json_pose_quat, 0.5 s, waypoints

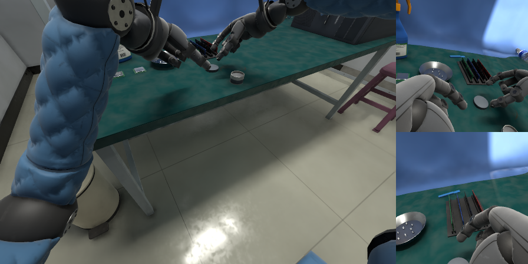R 737 -344 61, 22 63 -74, 90 -43 -9, 40, tips 17 7 124, 27 84 125, 6 44 75, -13 40 67. L 636 -209 99, -8 -77 -63, -99 1 10, 41, tips 17 -7 124, 27 -85 125, 6 -44 75, -13 -40 67. Camera 313 -40 243, 60 -33 -73, -48 -88 0
{"right": {"position": [0.737, -0.344, 0.061], "rotation": [0.228, -0.797, -0.485, -0.278], "gripper": 0.040, "thumb": [0.017, 0.007, 0.124], "index": [0.027, 0.084, 0.125], "middle": [0.006, 0.044, 0.075], "ring": [-0.013, 0.040, 0.067]}, "left": {"position": [0.636, -0.209, 0.099], "rotation": [0.336, 0.651, -0.627, 0.266], "gripper": 0.041, "thumb": [0.017, -0.007, 0.124], "index": [0.027, -0.085, 0.125], "middle": [0.006, -0.044, 0.075], "ring": [-0.013, -0.040, 0.067]}}

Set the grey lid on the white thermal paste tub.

{"right": {"position": [0.749, -0.342, 0.007], "gripper": 0.038, "thumb": [0.017, 0.009, 0.124], "index": [0.027, 0.083, 0.125], "middle": [0.006, 0.044, 0.074], "ring": [-0.013, 0.040, 0.066]}, "left": {"position": [0.637, -0.210, 0.098], "rotation": [0.337, 0.651, -0.626, 0.266], "gripper": 0.040, "index": [0.028, -0.085, 0.125], "middle": [0.006, -0.044, 0.076], "ring": [-0.013, -0.041, 0.067]}}
